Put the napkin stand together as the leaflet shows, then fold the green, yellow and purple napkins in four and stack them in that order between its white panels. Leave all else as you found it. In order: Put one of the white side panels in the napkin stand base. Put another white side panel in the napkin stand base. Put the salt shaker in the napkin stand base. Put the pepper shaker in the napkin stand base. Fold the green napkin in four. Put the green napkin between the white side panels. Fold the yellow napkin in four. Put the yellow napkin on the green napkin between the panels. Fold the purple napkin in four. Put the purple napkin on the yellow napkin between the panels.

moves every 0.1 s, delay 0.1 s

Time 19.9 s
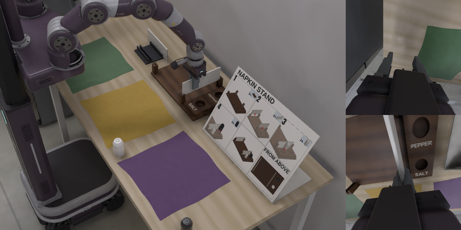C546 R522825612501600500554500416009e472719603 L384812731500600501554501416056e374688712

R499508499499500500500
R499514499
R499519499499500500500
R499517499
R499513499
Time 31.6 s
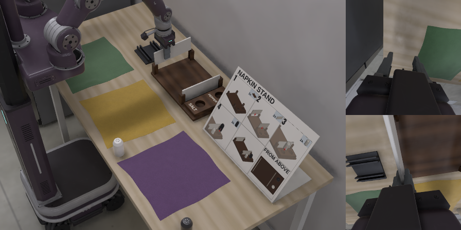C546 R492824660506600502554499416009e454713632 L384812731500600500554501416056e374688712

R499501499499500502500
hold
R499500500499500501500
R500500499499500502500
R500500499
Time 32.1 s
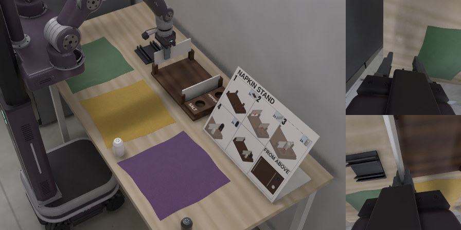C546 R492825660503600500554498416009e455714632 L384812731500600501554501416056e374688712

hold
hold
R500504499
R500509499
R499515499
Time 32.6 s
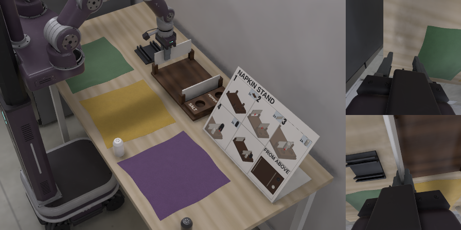C546 R492826660502600500554499416009e456715632 L384812731500600501554501416056e374688712

R499517499499501501500
R499517499
R499514499
R499508499
R499504499
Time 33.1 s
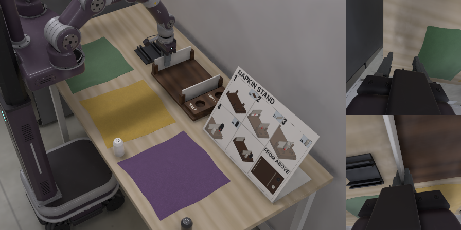C546 R492835660501600499553499415009e458723634 L384812731500600500554501416056e374688712

hold
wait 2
R499500499
R499501499
R499502499
R499503499
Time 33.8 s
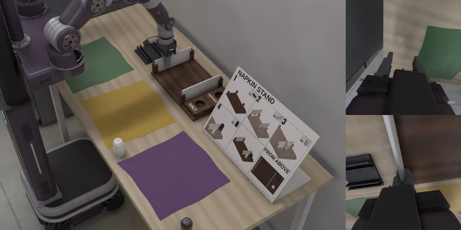C546 R492836660501600499553499415009e458724634 L384812731500600501554501416056e374688712

R499499499
hold
hold
hold
hold
hold
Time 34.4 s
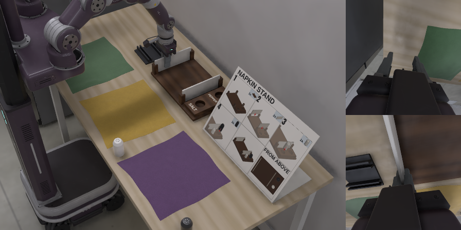C546 R492836660501600499553499415009e458724634 L384812731500600501554501416056e374688712

R499499499500500500519
R499498499
R499497499
R500495499
R500486499
R500475499
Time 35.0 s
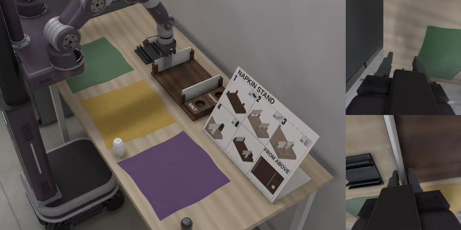C546 R492834660501600499553499415028e457721634 L384812731500600500554501416056e374688712

R498466495500501500500
R496463489500502500503
R491471477500503500500
R487483465500505501505
R484492456500507501500
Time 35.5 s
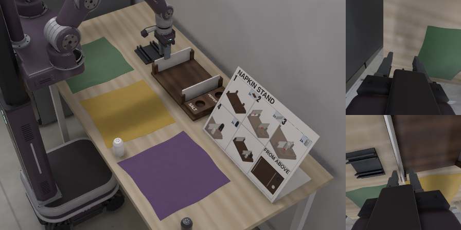C546 R489819653502600499550499413036e453706626 L384812731500600500554500416056e374688712

R481498450500508501503
R480500449499509501500
R480500449499509500504
R480500449499508500500
R480500448500508500504
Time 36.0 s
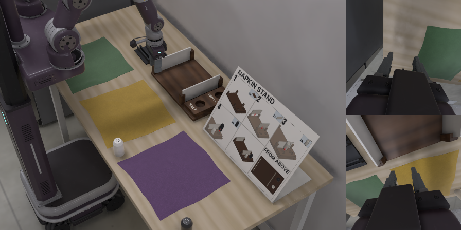C546 R479818628501600500536499407043e451698612 L384812731500600500554500416056e374688712

R480500448500509501500
R480501448499509501504
R480501449499508500500
R480500449499508500504
R480500449499509501500
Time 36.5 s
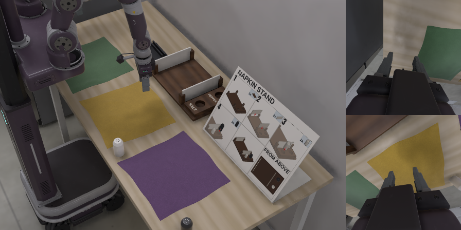C546 R469818601501600500522500402055e449694595 L384812731500600500554500416056e374689712

R480500449499509501503
R480500449499508500500
R480500449500508500504e490500461
R481500449500508501500e485501460
R482500449500509500504e483501461
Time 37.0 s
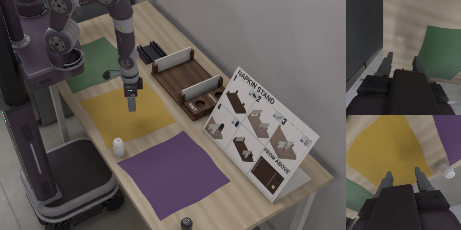C546 R458819574500600500507500400062e445693574 L384812731500600500554500416056e374689712

R480500449500509500500e483501461
R481500449499508500503e482502463
R481501451499508500500e483503466
R482501455499508501500e483503470
R486500465499506501500e487503479
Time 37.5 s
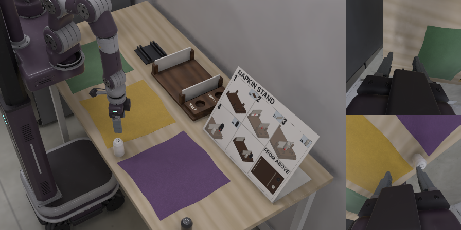C546 R448819547501600501491501400069e436694556 L384812731500600500554500416056e374689712

R490500477499504500500e492502486
R495499488e496501494
Re499501499
hold
hold
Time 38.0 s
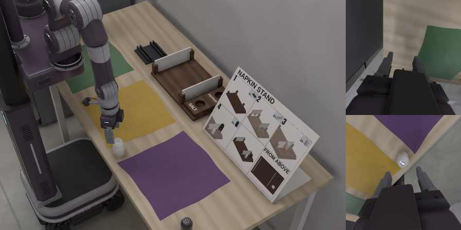C546 R445819539500600500486500401069e433695552 L384812731500600501554501416056e374689712

hold
hold
hold
R500500501
hold
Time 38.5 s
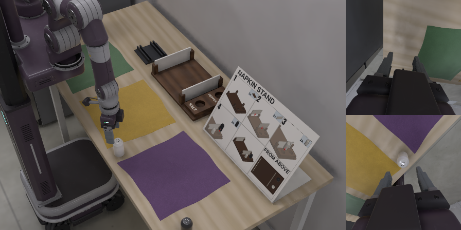C546 R445819539500600500486500401069e433695552 L384812731500600501554501416056e374689712

hold
hold
R502505500500500500497
R506513499500500500492
R508522498
R508528498
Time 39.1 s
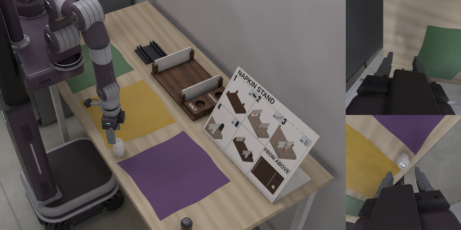C546 R447823539500600500486500401061e437700550 L383812731500600501554501416056e374689712

R504530499500500500500
R501528500
R500521500
R499512501
R499505501
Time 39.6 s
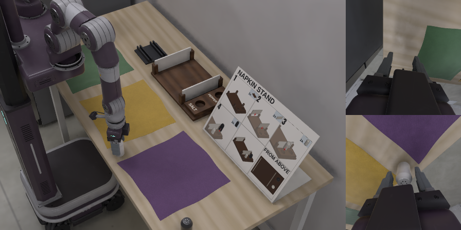C546 R449837538500600501486501401061e442711545 L384812731500600501554501416056e374689712

Re493503507 Le500500501
hold
R499499500500500500460
R499499500500500500460
R499499500500500500460
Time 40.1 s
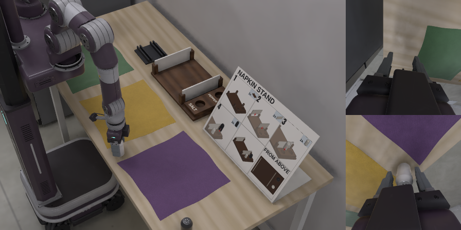C546 R449838538500600500486500401061e440713547 L384812731500600501554501416056e374688712

R499499500500500500461
hold
hold
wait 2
R500492500
R500482500
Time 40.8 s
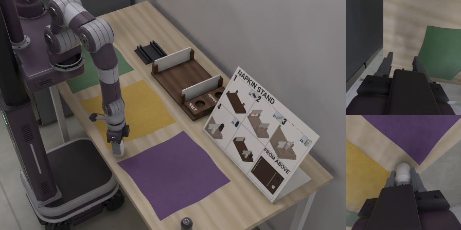C546 R448838538500600500486500401039e440712547 L384812731500600501554501416056e374689712

R501468501
R502457502
R503453505
R506455510500498500500
R511466520500496500500
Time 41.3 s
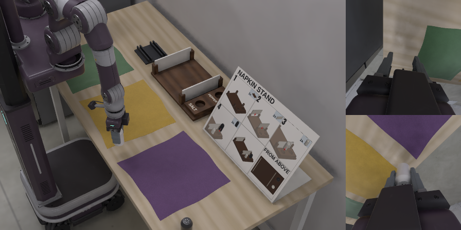C546 R450818539500600499487500401039e433693557 L384812731500600501554501416056e374689712

R516479530501494501500
R520490539501491501500
R523497545501490500500
R523499548501490499500
R524499548501489499500
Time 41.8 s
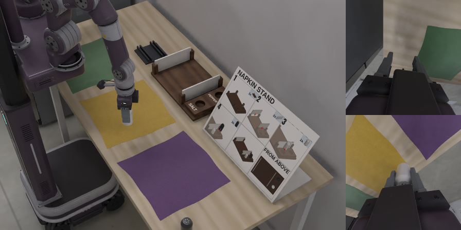C546 R460811559499600499501499400039e438689573 L384812731500600501554501416056e374688712

R523499548502489499500
R523500548502490499500
R523500548501490500500
R524500548501490500500
R524499548501489499500
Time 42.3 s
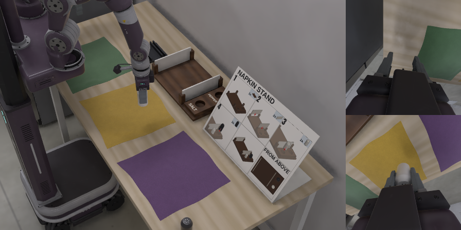C546 R472811582499600499518499402039e444690585 L384812731500600501554501416056e374689712

R523499547502489499500
R523499547502490500500
R523500548501490500500
R523500548501489499500
R523499547501489499500
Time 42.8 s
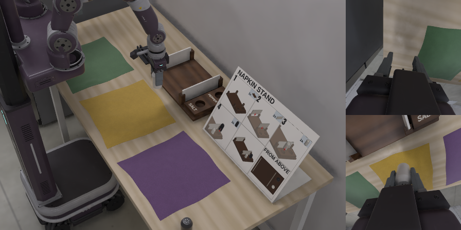C546 R485811607500600499536499407039e450694600 L384812731500600501554501416056e374688712

R523499546501490500500
R521500543501491500500
R516500532501493499500
R510499521501495499500
R504499510
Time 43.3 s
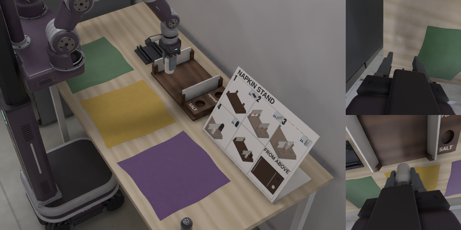C546 R497811630500600499552499414039e455701612 L384812731500600501554501416056e374688712

hold
hold
hold
B500499500
B502492500
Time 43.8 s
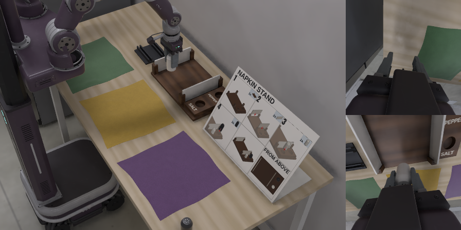C546 R498811632500600500553499415039e456702614 L384812731500600501554501416056e374688712

B504479499
B506465499
B509453499
B511445499
B511442499
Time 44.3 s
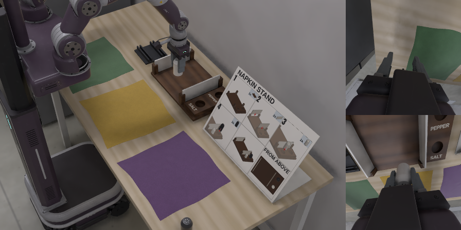C546 R507811622500600499553499415039e465702603 L393812721500600500553500416056e384688701

B510444499
B509450499
B508460499
B505473499
B502487499
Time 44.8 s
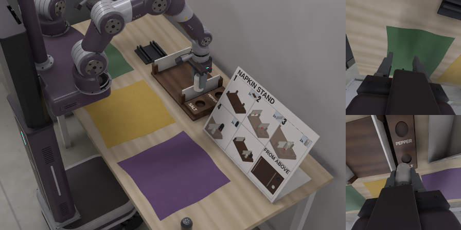C546 R527811600500600500553500415039e484702582 L413812699500600501553501415056e403688681

hold
hold
hold
hold
hold
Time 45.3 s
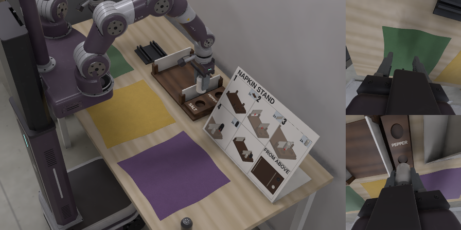C546 R528810598501600499553499415039e486702580 L415812698500600500553500415056e405688678

hold
hold
hold
R498500500
R498502501
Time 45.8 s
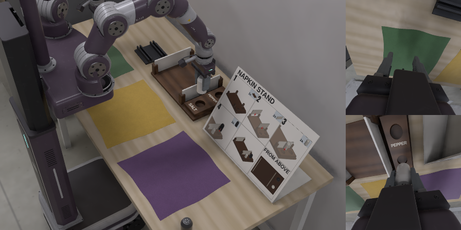C546 R529811598500600500553499415039e486702580 L415812697500600501553501415056e405688678

R498509501
R498516500
R499522500
R499526500
R499522499
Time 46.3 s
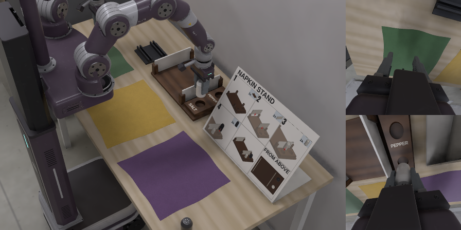C546 R528818599500600499553500415039e489706581 L415812697500600501553501415056e405688678

R499514499
R499506499
hold
hold
hold
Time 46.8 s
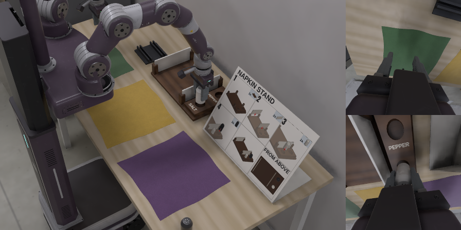C546 R528825599500600500553499415039e491711582 L415812697500600501553501415056e405688678

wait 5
R499498499
hold
hold
hold
R499500499
R500502499
R500504500
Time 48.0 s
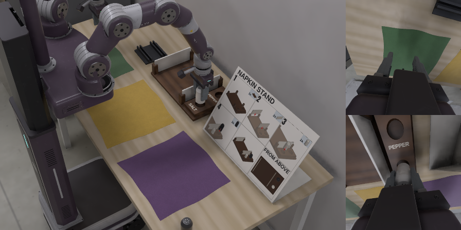C546 R528825598500600500553500415039e491712582 L415812697500600501553501415056e405688678

R499505500
R499505499
R499504499
R500504500
R500504500
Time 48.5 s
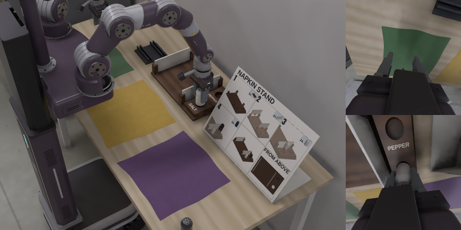C546 R528828598500600500553500415039e492714583 L415812697500600501553501415056e405688678

R499504500
R499505499
R499505499
R499504499
R499504499
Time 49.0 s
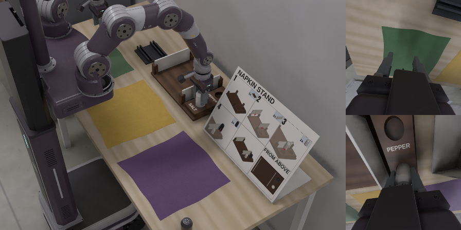C546 R528832599500600500553500415039e493717583 L415812697500600501553501415056e405688678

R499504499
R499505500
R500505500
R500504499
R499499499
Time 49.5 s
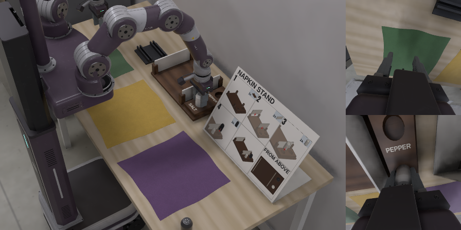C546 R528834599500600500553500415039e494718583 L415812697500600501553501415056e405688678

hold
R500499500
hold
hold
hold
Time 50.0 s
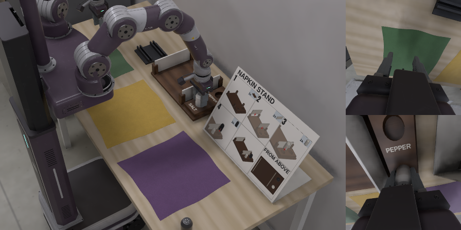C546 R528834599500600500553500415039e494718583 L415812697500600501553501415056e405688678

R500499499500499500519
R500498499
R499497499
R499495499
R499486499
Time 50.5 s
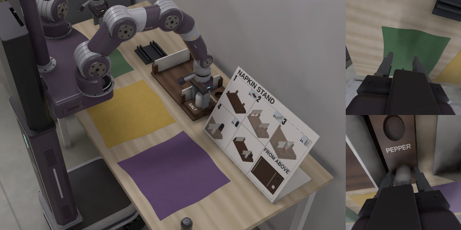C546 R528833599500600500554499416058e493718583 L415812697500600501553501415056e405688678

R499476499
R494469496500501500500
R488468491500502500507
R477477482500504500500
R468490473500506501507
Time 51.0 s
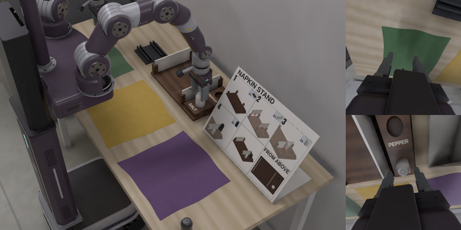C546 R525820596501600500552499414065e487704579 L415812697500600500553501415056e405688678

R466498466500506501500
R469501462500507501500
R478501456500507501500
R488501451500507501500
R495500448499507500500
